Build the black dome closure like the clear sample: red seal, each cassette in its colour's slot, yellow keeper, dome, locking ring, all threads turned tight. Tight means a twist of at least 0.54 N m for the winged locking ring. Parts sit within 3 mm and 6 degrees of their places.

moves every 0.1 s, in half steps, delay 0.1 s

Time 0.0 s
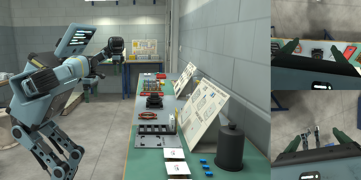C513 R433583545500600500480501402110e400539476 L465558617499600500520500598110e445523689

hold
R500494500e506510500 L500494500e508512499
R500482500e514524503 L498480501e519520494
R500466500e519522505 L500466500e523518489
R500454500499500498500e516510509 L500452500499500498500e520506486
R500444500e516500513 L498444501e514496481
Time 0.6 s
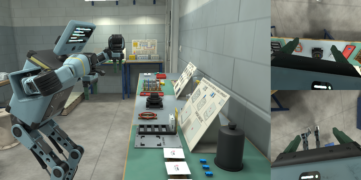C513 R433578545500600501480501402110e402543476 L465553617499600500520500598110e448525688

R498454501e511494511 L498454501e509490484
R500462500e508492510 L500462500e504484488
R500470500e505488507 L502470499e502478493
R500466500e503486507 L500466500e499470496
R500460500e502484510 L500460500e495460498
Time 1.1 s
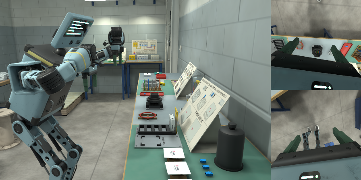C513 R433566545501600500480501402110e405541479 L465541617500600500520500598110e450522684

R500464500e502486510 L500464500e493458498
R500478500e499492509 L502480499501500502500e494468500
R502494499501500502500e498502505
L502502499
hold
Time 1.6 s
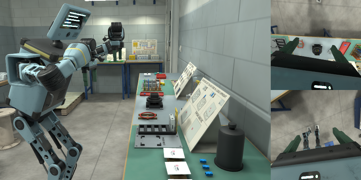C513 R433559545500600501480501402110e405538481 L465534617499600500520500598110e449513684

hold
hold
hold
R500500500 B503502500
B508507500
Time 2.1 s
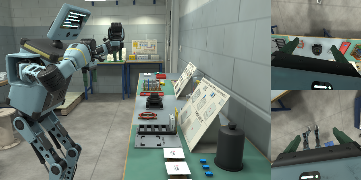C513 R433559545501600501481501402110e405539481 L465534617499600500520500598110e449514684

B513512500
L506502504 B519517500
B524521500
B528525500
B532528500
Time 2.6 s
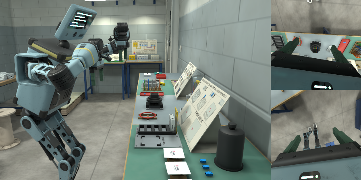C513 R444559551501600501481501402110e414539486 L476534623500600500520500598110e458514690

B536531500
B539534500
B540535500
B541537500
B542537501
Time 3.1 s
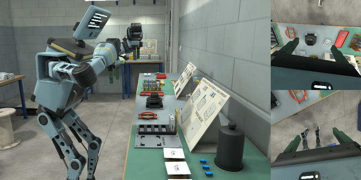C513 R468559565501600501481501402110e437539499 L500534637499600500520500598110e481514703

B543537501
B541536500
B539535500
B536532500
B534529500
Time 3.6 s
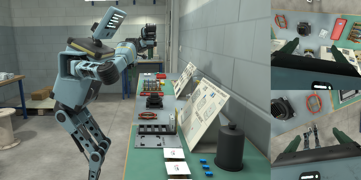C513 R494559580500600501481501402110e463539515 L526534652499600500520500598110e507514718

B530526500
B526523500
B521519500
B516514500
B511509500
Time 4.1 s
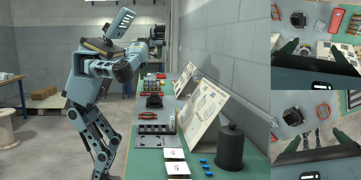C513 R511559590500600501481501402110e481539525 L543534662499600500520500598110e525514728

B505505500
hold
hold
hold
hold
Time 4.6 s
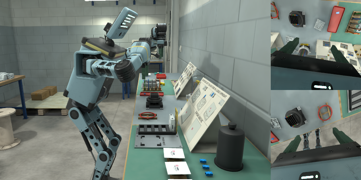C513 R512559591501600501481501402110e484539527 L544534663500600500520500598110e528514730

hold
hold
hold
R501508497500508500460 L501500508
R505518491500516500460e487494488 L503500518e489494522
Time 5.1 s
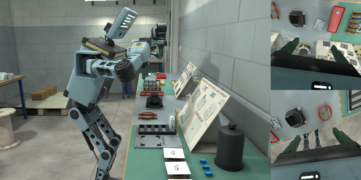C513 R513559591501600501480501402109e484539527 L545534663500600500520500598110e528514730

R511534485500532500460e476486477 L507500534e484484534
R515548477500546500460e469482471 L508498542e480482542
R517562472500558500460e465484471 L507500538e482486535
R522568468500564500465e469500476 L505500524e485490523
R523572465500568500500e475520480 L504500511
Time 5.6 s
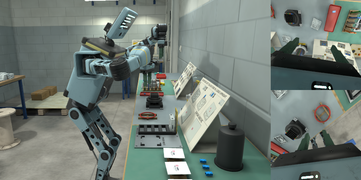C513 R516572585500600500444500417037e478536521 L546534672500600500520500598110e524511738

R521576466500568500500
R522574468499568498500
R522574468499568498500
R521572466500568500500
R521572466500566500500
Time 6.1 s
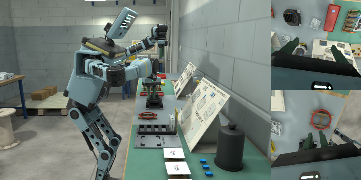C513 R523592576500600500405500468023e473543518 L547534673500600500520500598110e523510740

R521564470499560498500
R516556476499552498500
R509544484500534500500
R503532492500516500500
R503514497
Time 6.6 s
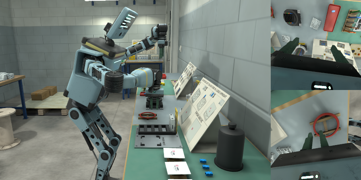C513 R527607570500600500401500513023e470551517 L547534673500600500520500598110e523510740

R502504499e502494499
R501500502500500500500
hold
R500498500
hold
hold
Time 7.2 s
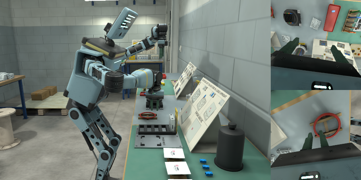C513 R527608569500600500401500514023e470551517 L547534673500600500520500598110e523510740

R503510501
R505520502499498498500
R505532502
R503538501
R502534499
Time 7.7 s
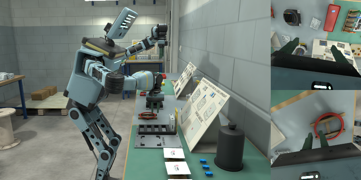C513 R528612570501600500401501513023e471552517 L547534673500600500520500598110e523510740

R500524500500500500496
R500512500
R500504500500500500496
R500502500500500500496
hold
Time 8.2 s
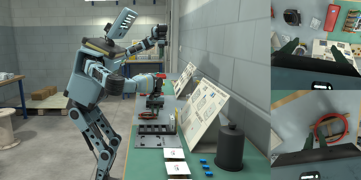C513 R528618570500600500401500513015e471555518 L547534673500600500520500598110e523510740

R500500500500500500496
hold
R500500500500500500497
hold
R500500500500500500497
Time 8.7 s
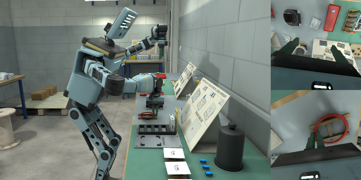C513 R528618570500600500401500513009e471555518 L547534673500600500520500598110e523510740

hold
hold
R500488500
R501472502500498500500
R500454511500492500500
R500442526500480500500
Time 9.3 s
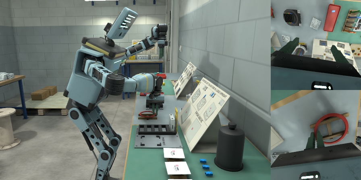C513 R528615570500600500401500513008e471554518 L547534673499600500520500598110e523510740

R502446549500464500500
R503454568500450500500
R501460579501442502500
R501460584501438502500
R502460585500436500500e554476550
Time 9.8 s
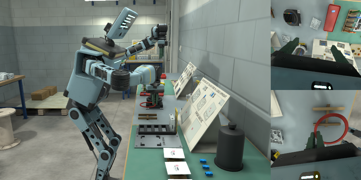C513 R528602584500600500403500477008e479549523 L547534673499600500520500598110e523510740

R502460587500436500500
R502462585500436500500
R502464585501436502500
R502466585501438502500
R502468585500438500500 L498498501499500498500
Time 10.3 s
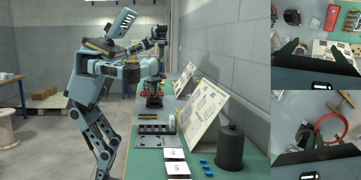C513 R528591607500600500434500425008e494544538 L547534673499600500520500598110e523510740

R502476585502436499500
R501484584502438499500 L500500500
R501500573500446500500
R502514559500456500500
R501522536500474500500
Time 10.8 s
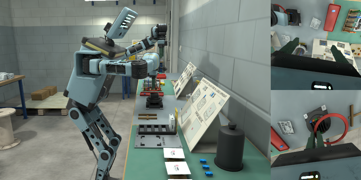C513 R529586629500600500485500401008e504541557 L547534673500600500520500598110e523510740

R500524515500488500500
R499516503
hold
hold
R504508505
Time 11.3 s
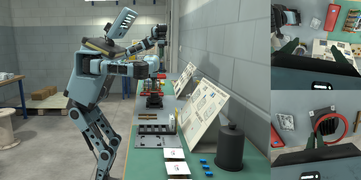C513 R529590634500600500498500400008e505543561 L547534672500600500520500598110e523510740

R507516508501502497500
R507522508503502497500
R504526505507502497500
R503528501511500500500
R502528499513500499500
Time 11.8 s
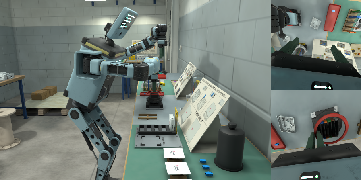C513 R530595636502600503496503400008e505546561 L547534673500600500520500598110e523510740

R500524500511500500500
R498520501508500499500
R500516500
R500512500504500500500
R500508500
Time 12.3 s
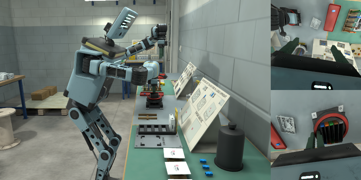C513 R530601636502599511497511401008e503551557 L547534673500600500520500598110e523510740

hold
hold
R500502500500500500505
R501500502
R500500500
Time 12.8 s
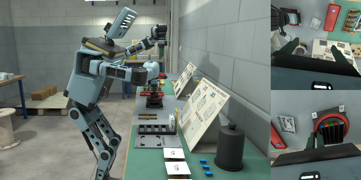C513 R530601636502599513497513401013e502552557 L547534673500600500520500598110e523510740

hold
hold
R500486500 L496508512500500500464e493496514
R500472500 L491518527500498500500e481490533
R501462502 L484534552500496500500e467492558
R500460500 L476548574500496500500e460512578
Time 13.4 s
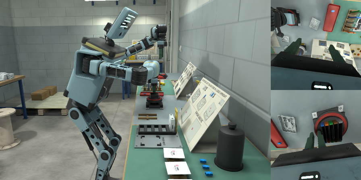C513 R530598636502599513497513401013e503550557 L546536675500600500519500598087e521509744

R499462492498502501500 L471562591500496500500e453534592
R498466479498504501540 L469568601500496500500
R495468450498510501540 L466570604501494502500
R494468419496516501540 L466570604501494502500
R492470393496518501529 L465570602501494502500
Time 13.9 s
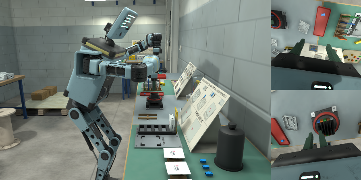C513 R530588631502599511493511401027e502545552 L538553700500600500515500599074e507518768

R491474379494522502500 L466570604
R490478371495524504500e439480410 L467570606502496499500
R490478371495524504500 L467570606502494499500
R489476373494524502500 L466570604500494500500
R489476373493524503500 L466570604501494502500
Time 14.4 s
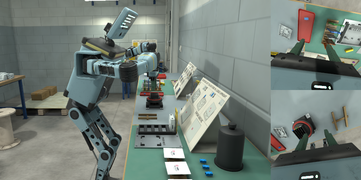C513 R527581599502600507473507404056e487540529 L530572728500600500510500599074e482533787

R490478373493522505500 L469564594503494501500
R491478374495522504500 L474556581
R492480387494520502500 L485544553502498499500
R492482404494518502500e447486469 L493530526e475514501
R495488433496514501500 L497516510
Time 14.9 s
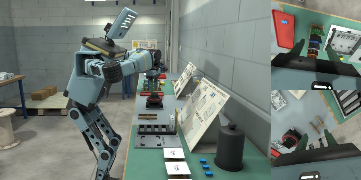C513 R524575565501600502453502412056e468538514 L522588751500600500506500600074e458540793

R498494458498508501500
R499498481
hold
hold
hold
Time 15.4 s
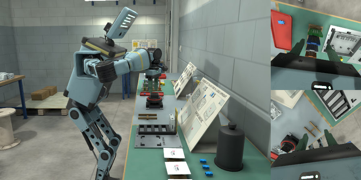C513 R524573555500600501447501415056e462536511 L522590752500600501506499600074e456541793

L506508493498498501500
L509520490498496501500
L508536493500496500500
L501548497
L500542500
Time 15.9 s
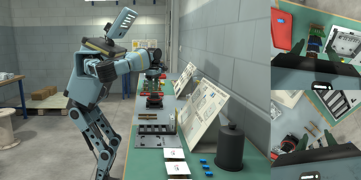C513 R524573555500600500447500415056e462536511 L523595751500600500504500600074e458541793

L500530500500500500460
L500516500500500500460
L499508498500500500460
L500504500500500500460
L500504500500500500490
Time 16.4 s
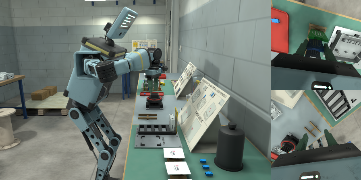C513 R524573555500600500447500415056e462536511 L523601750500600500503500600054e459540793

L500504500500500500490
L500504500500500500490
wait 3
L500490500
L499476498
R500500500 L499454492500498500500
L501440480500494500500
L504446455500484500500
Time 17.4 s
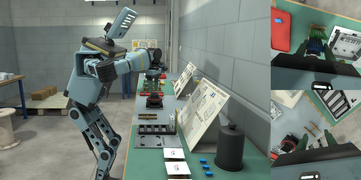C513 R524573555500600500447500415056e462536511 L523596750500600500503500600053e459540793

L506462429500474500500
L507474405498466501500
L508480389498460501500
L507480381498458501500
L508480379498456501500e615470452
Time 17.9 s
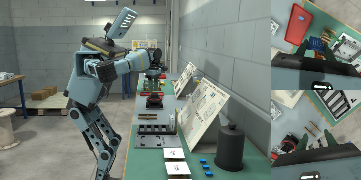C513 R524573555500600500447500415056e462536511 L524586729500600500477500597053e476536789

L508482379498454501500e615462437
L508480379499456498500
L508480379497456499500
L508480379497456499500
L506482379498456501500e587464399
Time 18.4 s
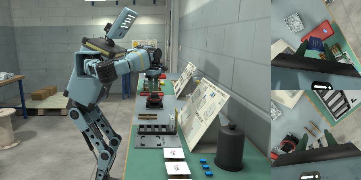C513 R524573555500600500447500415056e462537511 L526581697500600501441500580053e506527771

L507482381498456501500e574464393
L509480380498456501500e562468390
L508480379497456499500e552472382
L508480379499456498500e542474384
L507482381499456498500e530476387
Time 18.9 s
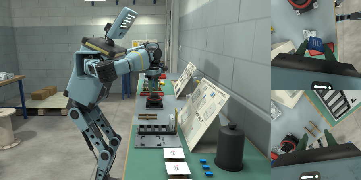C513 R524573555500600500447500415056e462536511 L528575664499600500413499550053e525518741

L507482381497456499500e520476387
L506484386498458501500e511480386
L507488403500464500500
L507492420499470498500
L505502448497480499500
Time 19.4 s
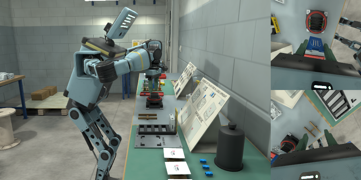C513 R524573555500600500447500415056e462536511 L529571633499600501401499513053e530513710

L502508473498490501500
L502508493
hold
hold
L500500500
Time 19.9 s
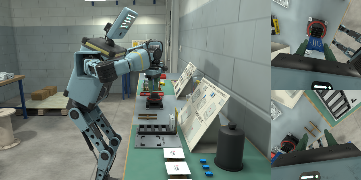C513 R524573555500600500447500415056e462536511 L530572626499600500400499503053e530514703

hold
L499508503
L498516505502500499500
L500522504
L499522503
L498522501
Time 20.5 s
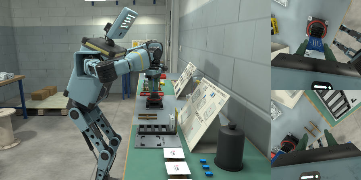C513 R524573555500600500447500415056e462536511 L530576626500600501400500503053e531515703

L500520500
L500524500
L500530500
L500526500
L500518500
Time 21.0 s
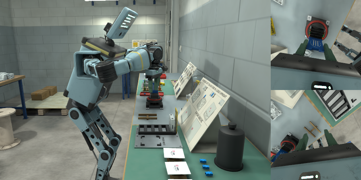C513 R524573555500600500447500415056e462536511 L529583626500600501400500503053e531518703

hold
L500504500
hold
hold
L500502500500498500515
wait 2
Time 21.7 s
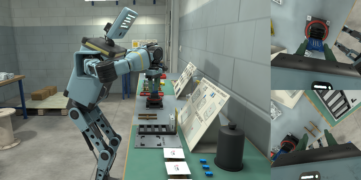C513 R524573555500600500447500415056e462536511 L529584626500600501400500503056e532520703

hold
hold
hold
L500486500
L501468502
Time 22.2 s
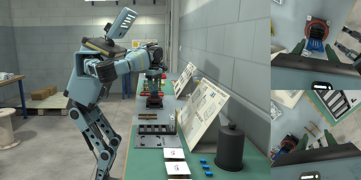C513 R524573555500600500447500415056e462536511 L529584626500600501400500502068e532520703

L503450514499496498500
L506444532500488500506
L511462567500476500500e493472563
L518484598500464500500e490480594
L523496618500458500500e485492614
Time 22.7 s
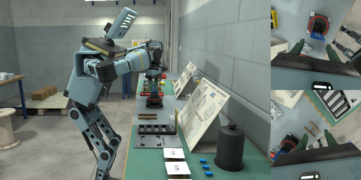C513 R524573555500600501447501415056e462536511 L531573634500600501400500493074e530513711

L524498626500456500500e477502621
L523496629500454500500e466502621
L523498629501452502500
L523500629501454502500
L523504629500454500500
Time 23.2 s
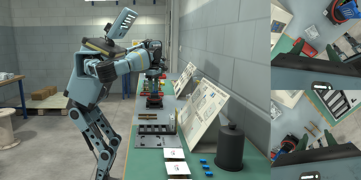C513 R524573555500600500447501415056e462537511 L537572667500600500412500453074e523513743

L525508628502454499500e440522597
L524514626502454499500e437524585
L524522626500454500500e433532580
L522528627500454500500e433536570
L523530624502454499500
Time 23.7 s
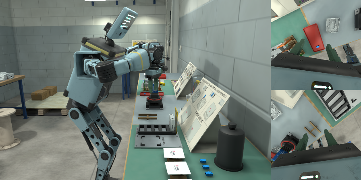C513 R524573555500600500447501415056e462536511 L544575702500600500440500420074e506521770

L523530624502456499500
L523530622500456500500
L523532622501456502500
L521528608502460499500
L516524590502468499500
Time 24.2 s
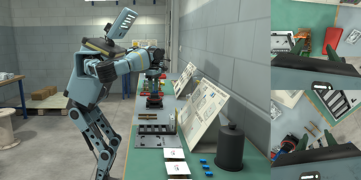C513 R524573555500600500447501415056e462537511 L550584735500600499479499402074e489531783

L511520556502480499500
L505520528500490500500
L502514510500496500500
hold
hold
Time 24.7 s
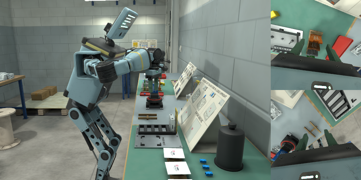C513 R524573555500600500447500415056e462537511 L553589749500600500496500400074e485534786

hold
hold
L501512497
L503526497
L504540499
L502548499e504500500
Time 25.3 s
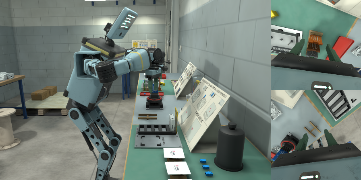C513 R524573555500600500447500415056e462537511 L553592749500600500496500400074e485534786

L500542500
L500528500501500497460
L500518500502500499460
L500508500500500500460
L500502500500500500460
